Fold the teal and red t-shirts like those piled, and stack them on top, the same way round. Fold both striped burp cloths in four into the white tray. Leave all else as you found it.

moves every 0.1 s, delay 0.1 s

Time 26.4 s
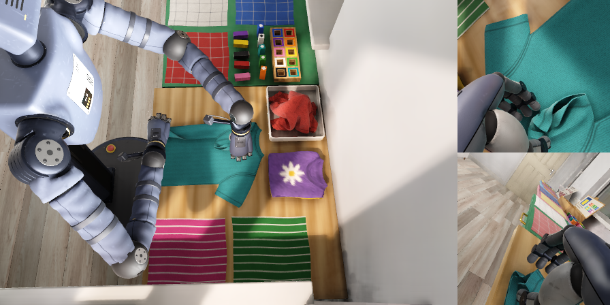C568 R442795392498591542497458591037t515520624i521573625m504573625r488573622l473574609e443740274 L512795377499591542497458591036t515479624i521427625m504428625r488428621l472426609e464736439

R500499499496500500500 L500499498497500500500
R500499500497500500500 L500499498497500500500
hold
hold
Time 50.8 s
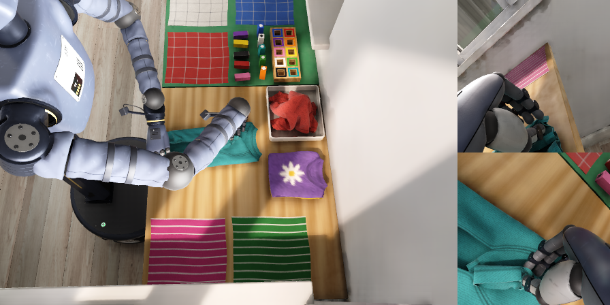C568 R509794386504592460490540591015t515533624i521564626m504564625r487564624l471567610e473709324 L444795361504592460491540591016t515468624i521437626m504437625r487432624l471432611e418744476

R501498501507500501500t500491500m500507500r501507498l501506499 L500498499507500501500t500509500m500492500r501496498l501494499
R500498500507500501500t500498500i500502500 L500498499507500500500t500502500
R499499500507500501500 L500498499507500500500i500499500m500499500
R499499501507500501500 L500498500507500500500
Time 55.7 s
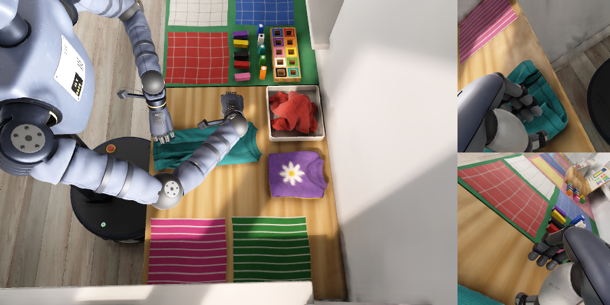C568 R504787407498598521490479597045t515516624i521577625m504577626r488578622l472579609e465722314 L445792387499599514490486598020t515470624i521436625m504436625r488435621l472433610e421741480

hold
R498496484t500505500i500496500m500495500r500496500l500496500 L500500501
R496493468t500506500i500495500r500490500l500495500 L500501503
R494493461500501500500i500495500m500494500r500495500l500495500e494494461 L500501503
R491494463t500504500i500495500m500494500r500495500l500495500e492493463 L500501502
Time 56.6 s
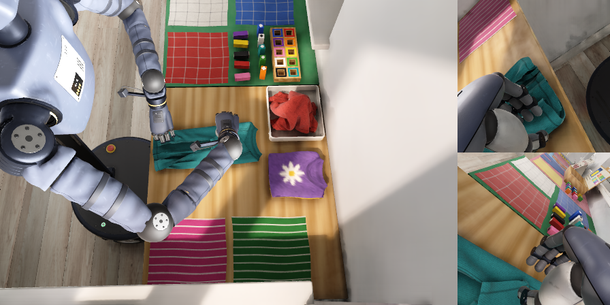C568 R500783386499598521492479597028t515525624i521568625m504568626r488568622l472570609e460719292 L445792389499599514490486598020t515470624i521436625m504436625r488435621l472433610e420740481

R487498474500501500500t500501500i500499500m500501500 L500501502
R486499476m500501500 L500502502
R483500479500501501500i500502500e487493478 L500502503
R481500480500501501500i500501500 L500502503
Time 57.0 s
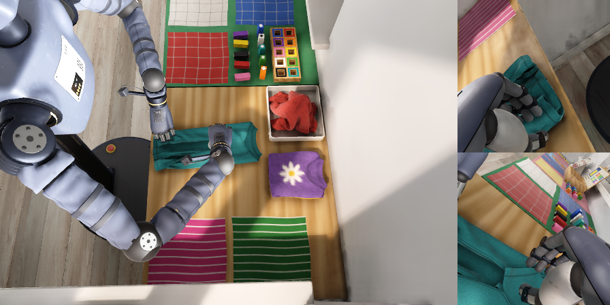C568 R494782374499598521493479597024t515527624i521566625m504567625r488568622l472570609e454717281 L445793390499599514490486598020t515470624i521436625m504436625r488435621l472433610e420739482

R479501480500501500500
R476502481501501500500 L500502501
R473502482
R472502483501501500500 L500502500
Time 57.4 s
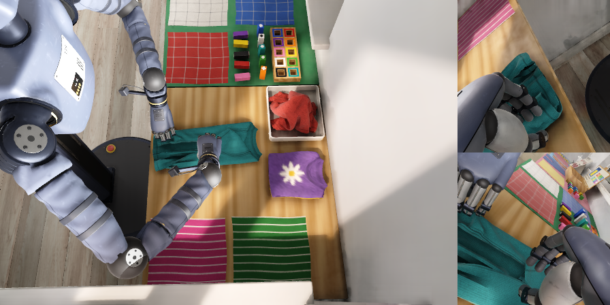C568 R485782366499598522495478597025t515527624i521567625m504567625r488568622l472570609e447715271 L446794391499599514490486598020t515470624i521436625m504436625r488435621l472433610e419739483

R471503485501501501500 L500502500
R472503488501501501500 L500502500
R474503492501501500500 L500502500
R475504494501500500500e487495489 L500502500
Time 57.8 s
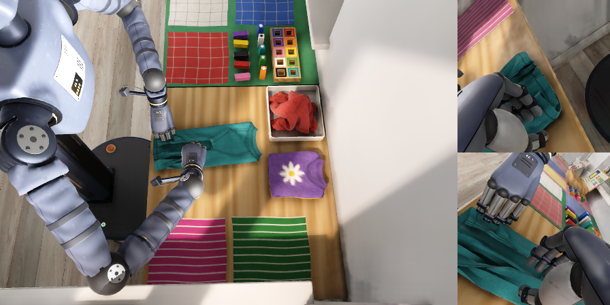C568 R473783359499597523496477597025t515527624i521567625m504567625r488568622l472570609e438713263 L446795391499599514490486598020t515470624i521436625m504436625r488435621l472433610e419739483

R476504497e490496492 L500503500
R478504499501500500500e491498494 L500503500
R479505501 L500503500
R479506501 L500503500
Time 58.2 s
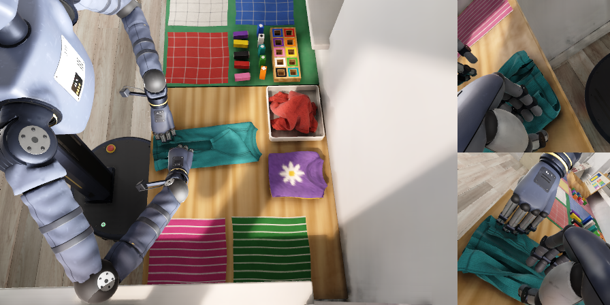C568 R463785358499597525497475597025t515527624i521567625m504567625r488568622l472570609e433712259 L446796391499599514490486598020t515470624i521436625m504436625r488435621l472433610e419739483

R479506502 L500503500
R480507502501500500500 L500503500
R481507504 L500503500
R482507506 L500504500
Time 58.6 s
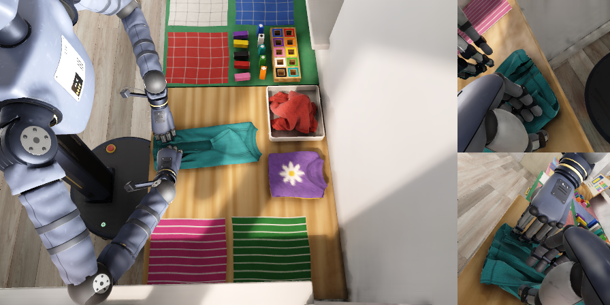C568 R454788358499597525497475597025t515527624i521567625m504567625r488568622l472570609e429712258 L446797391499599514490486598020t515470624i521436625m504436625r488435621l472433610e419740482

R482508509 L500504500
R483508510 L500504500
R490505506
R496501502
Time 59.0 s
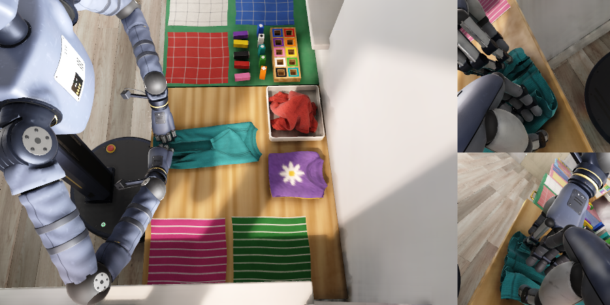C568 R446791361499597526497474597025t515527624i521567625m504567625r488568622l472570609e428715259 L446799391499599514490486598020t515470624i521436625m504436625r488435621l472433610e419740482

Li500499501
R500500500
Li500498501
R500504500
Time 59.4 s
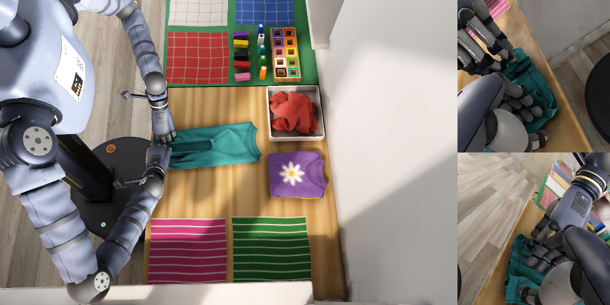C568 R445791362499597526497474597025t515527624i521567625m504567625r488568622l472570609e428715259 L446799391499599514490486599019t515470624i521437625m504436625r488435621l472433610e418740482

R500508499
R499510499 Li501498500m501499500
R499509499
R500509499 Li501497500
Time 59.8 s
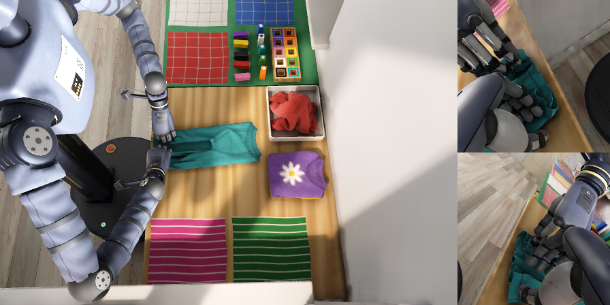C568 R445795362499597526497474597025t515527624i521567625m504567625r488568622l472570609e428716260 L446799391499599514490486599020t515470624i521437625m504436625r488435621l472433610e418740482

R500509498
R500508499
R500506499 Li500498501m499500501
R500503497
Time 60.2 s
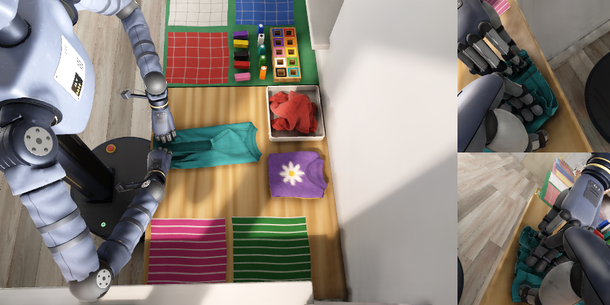C568 R445798361499597526497474597025t515527624i521567625m504567625r488568622l472570609e427718261 L446799391499599514490486598020t515470624i522436625m505435625r488435621l472433610e418740482

R500502495t500498500 Li499498501
R500502493
R500501491t499497501
R501501489t499497501 Li500498500
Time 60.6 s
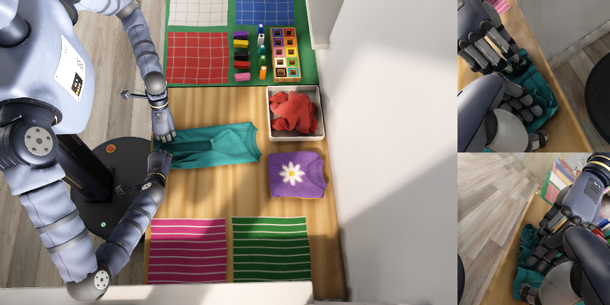C568 R445799359499597526497474597024t515528624i521567625m504567625r488568622l472570609e426718260 L446799391499599514490486599020t515470624i521436626m504436626r488435621l472433610e418740482

R501501489
R501501489t500496501
R501501489
R501501489
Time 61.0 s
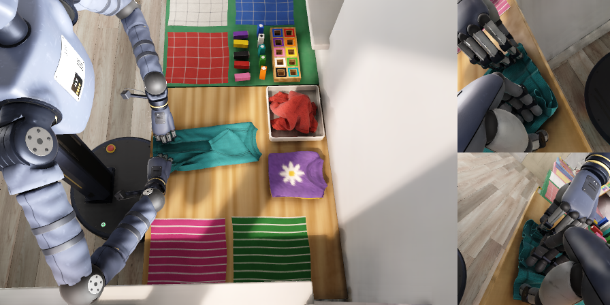C568 R446798354499597526497474597024t515528624i521567625m504567625r488568622l472570609e424716258 L446799391499599514490486599020t515470624i521435625m504436626r488435621l472433610e418740482

R501501490t500495500
R501501491 Lm501500500
R501501491
R501501490t500496501 Lm500500499
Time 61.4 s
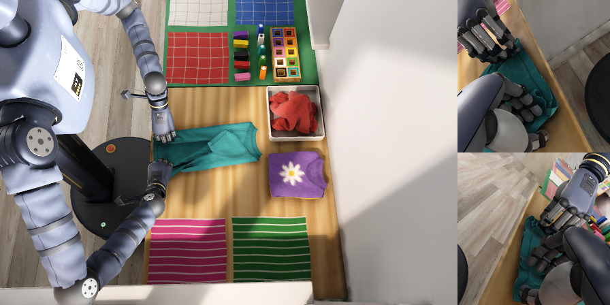C568 R446798350499597526497474597026t515526624i521567625m504567625r488568622l472570609e422714256 L446799391499599514490486599020t515470624i521435625m504436626r488435621l472433610e418740482

R501501490t500501500i500498500r500495500l501495500 Li500499501m500499499
R501501491t501507499i500496499m500499500
R500501491t501507499i500496499m500498500r500496500
Rr500498500l500498500 Lm500500501
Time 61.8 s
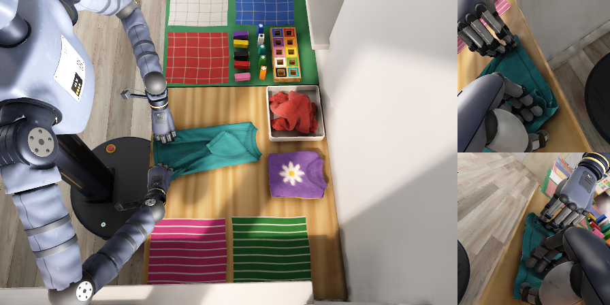C568 R446799346499597526497474597020t515530623i521565625m504567625r488564622l473565609e420713255 L446799391499599514490486599020t515470624i521436626m504435624r488435621l472433610e418740482

R500500498t500500501r500498500l500498500 L500501501i501498500
Rr500498500l500498500
Rt500498500m500499500r500498500l500498500
Ri500500501r500498500l500498500
Rt500498500 Lm499500500
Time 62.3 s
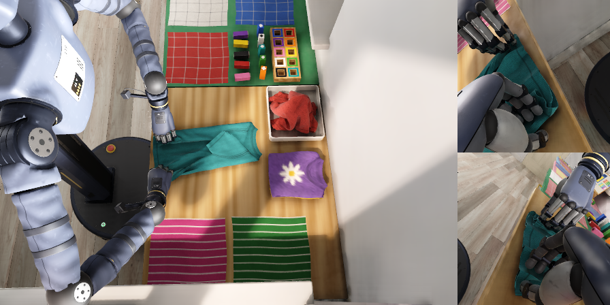C568 R446799345499597526497474597017t515532624i521563624m504565625r488561622l473562609e419713254 L446799391499599514490486599020t515470624i522435625m504435625r488435621l472433610e418740482

R500500500499500501500e506497500 Li500499500
R500501500495500501500
R501501500491500500500r500499500
R500501501490500499500
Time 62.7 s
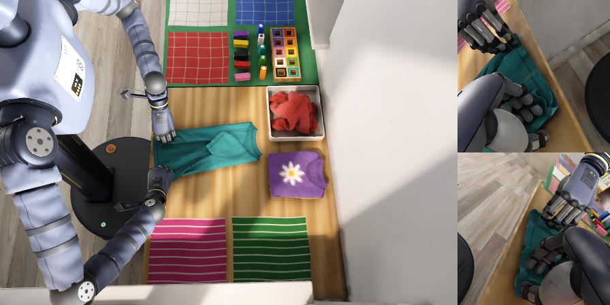C568 R446799345499598521497479598017t515531623i521563625m504565625r488560622l473561609e421711254 L446799391499599514490486599020t515470624i521435625m504436625r488435621l472433610e418740482

R500501500491500499500t500498501 Li499499501
R500501500493500500500
R500501500493500500500 Lm501501500
R500502500494500500500t500499500l500499500 Li500499500
